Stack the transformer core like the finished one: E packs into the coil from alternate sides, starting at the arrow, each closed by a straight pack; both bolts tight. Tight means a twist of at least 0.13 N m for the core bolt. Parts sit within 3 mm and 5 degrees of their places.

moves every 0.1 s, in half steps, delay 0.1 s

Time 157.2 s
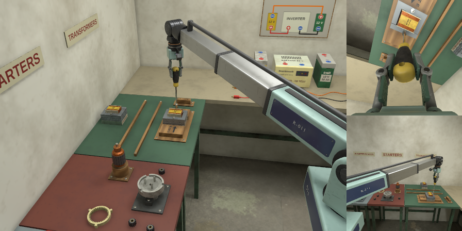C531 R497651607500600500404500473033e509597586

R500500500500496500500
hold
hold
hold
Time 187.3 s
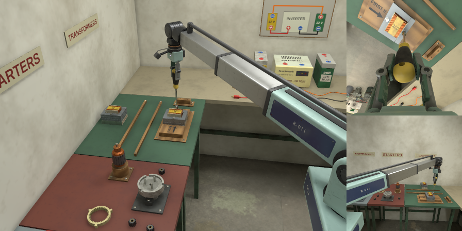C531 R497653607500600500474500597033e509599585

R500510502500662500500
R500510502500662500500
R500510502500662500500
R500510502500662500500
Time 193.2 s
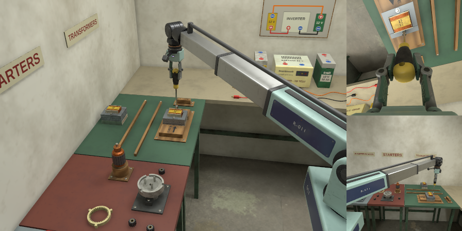C531 R497653607500600500411500545033e509599585

hold
R498510500500544500500
R498510500500590500500
R498510500500630500500
R498510500500648500500
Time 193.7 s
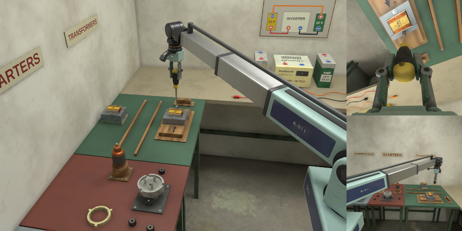C531 R497653607500600501424499565033e509599585

R498510502498654500500
R498510502498656500500
R498510502500658500500
R500510500500658500500
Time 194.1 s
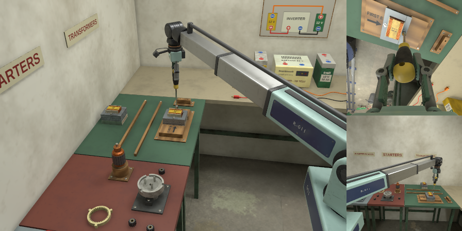C531 R497653607500600500502500600033e509599585

R498510500500658500500
R500510500500658500500
R498510502500658500500
R498510502500658500500
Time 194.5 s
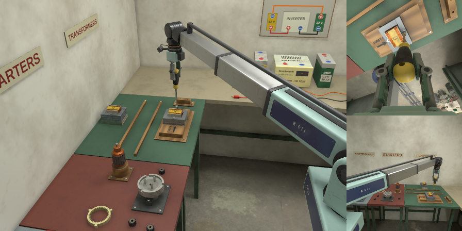C531 R497653607500600500567500574033e509599585

R500510502500658500500
R500510502500658500500
R500510502500658500500
R500510502500650500500
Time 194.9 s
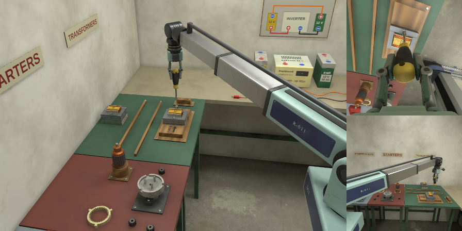C531 R497653607500600500600500502033e509599585

R500510502500612500500
R500510500500568500500
hold
hold
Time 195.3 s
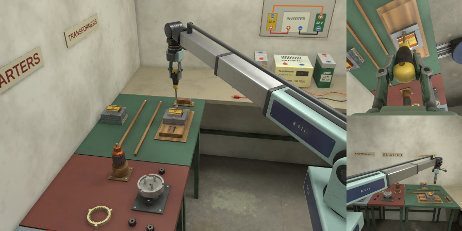C531 R497653607500600500585500447033e509599585

hold
hold
R498510502500550500500
R498510502500600500500
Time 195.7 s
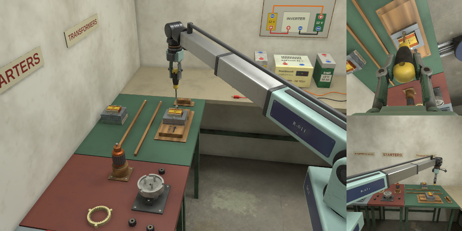C531 R497653607500600500582500442033e509599585

R498510502500642500500
R498504500500652500500
R500500500500618500500
R500500500500572500500
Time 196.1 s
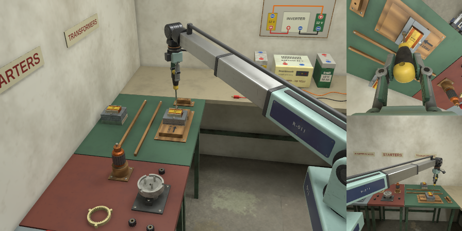C531 R497654607500600500532500405033e509600585

hold
hold
R500500500500506500500
hold
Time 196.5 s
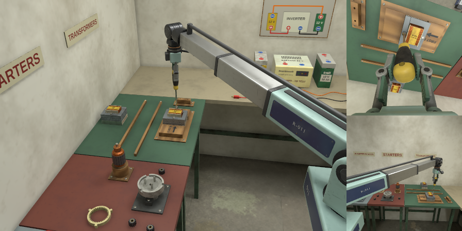C531 R497654607500600500511500401033e509600585

hold
R498496500500494500500
R498488500500488500500
R498468498502488502500
R500446496504494506500
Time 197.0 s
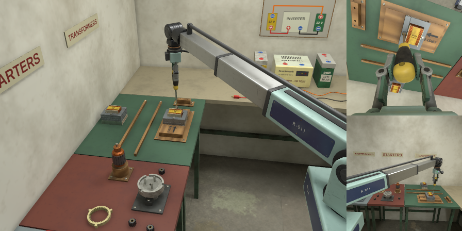C531 R497654607500600500512500401033e509600585

R500438490510504514500
R502442482516512520500
R501462468519518528500
R501484452523522534500
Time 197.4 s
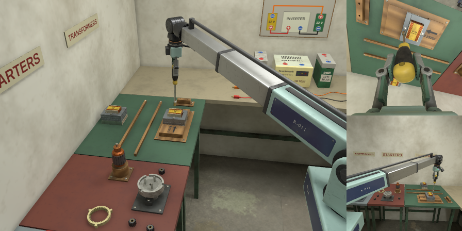C531 R497645605494600505512506401033e513591579

R501514430525528542500
R504544410529532553500
R504570394531534561500
R506586384531536569500
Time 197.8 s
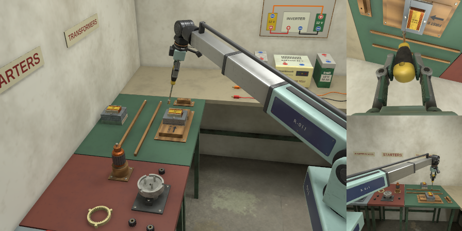C531 R497646597477596518498518402033e522595565

R506598380529536573500
R506606380527534576500
R506610382525530576500
R506608386523528576500
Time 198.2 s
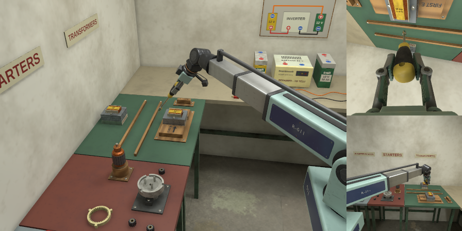C531 R497660580450577539471527408033e538617536

R508594404517522566500
R507578422513518554500
R509566438509512544500
R507560446507510540500
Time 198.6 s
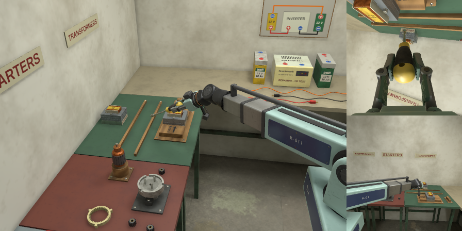C531 R497675564431550553451522416033e549643512

R507556450507508538500
R507552452505508536500
R505550456505506534500
R505548456505506532500
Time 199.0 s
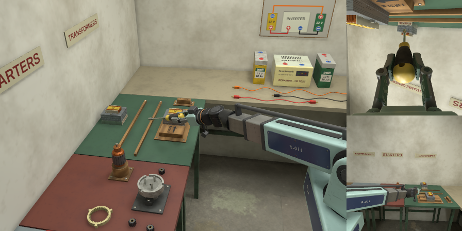C531 R498684556425533558443514419033e553658502

R505550456505506534500
R505564442505504536500
R505582428507504540500
R507596418507504534500
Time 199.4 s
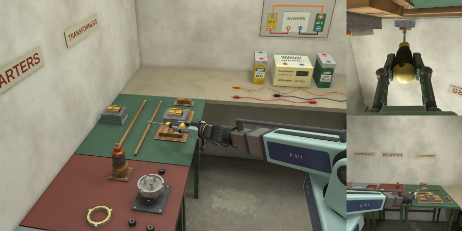C531 R499694547422516560439505421033e555677492

R509604418
R509594428
R507580444
R505562464
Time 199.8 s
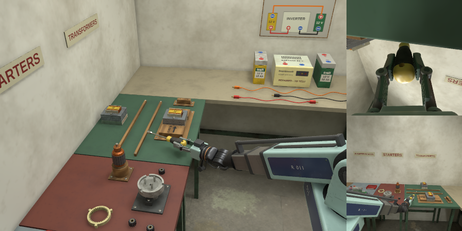C531 R500709535422504562438499422033e556693482

R502548482
R500534492
hold
R500510500
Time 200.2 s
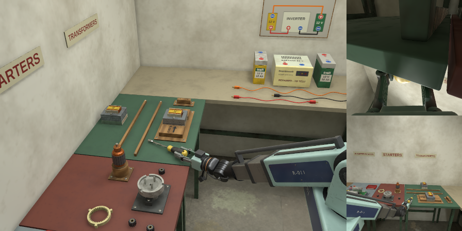C531 R500716532422504562438499422033e556699480

hold
hold
R500502502498500500521
hold
hold
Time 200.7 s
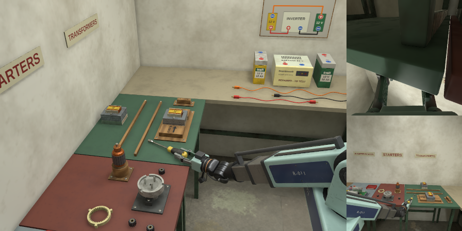C531 R500716531422504562438499422033e556699480

hold
hold
hold
R502494498
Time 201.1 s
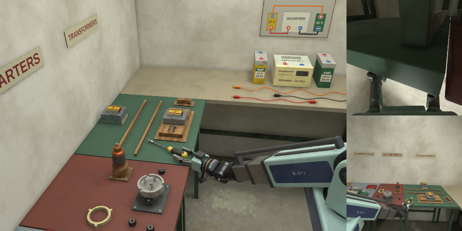C531 R500717532422504562438499422054e556699480

R504478494
R512458490
R520440484
R530428477
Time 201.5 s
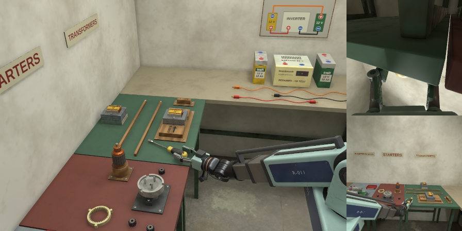C531 R501713531422504562438499422054e557697480

R537424471
R539426467
R534436473
R526454478
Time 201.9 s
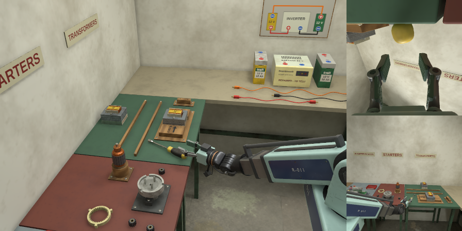C531 R506702527422504562438499422054e562687475

R516472488
hold
hold
hold
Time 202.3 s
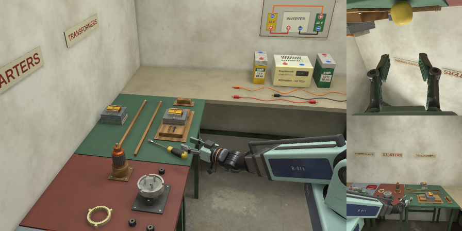C531 R509697525422504562438499422054e565681472

R500500500
hold
hold
hold
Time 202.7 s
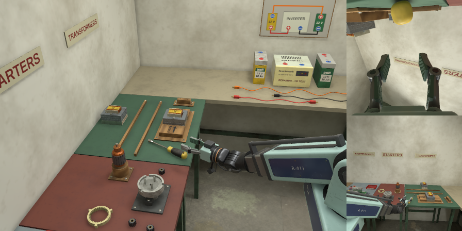C531 R509697525422504562438499422054e565681472

hold
hold
hold
hold
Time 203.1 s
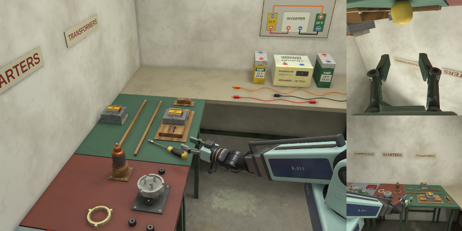C531 R509697525422504562438499422054e565681472

done
